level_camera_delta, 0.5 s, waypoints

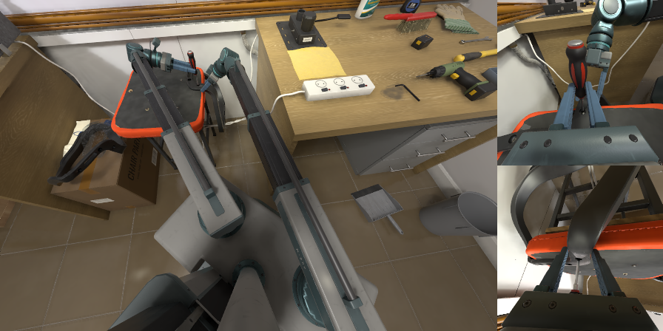R -232 619 786, -64 74 21, -27 4 -96, 47. L -270 528 795, 93 36 11, 12 1 -99, 20. Camera 1211, 0 89 45, 100 0 0

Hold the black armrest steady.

R500500501500502500491 L499494499500423497480
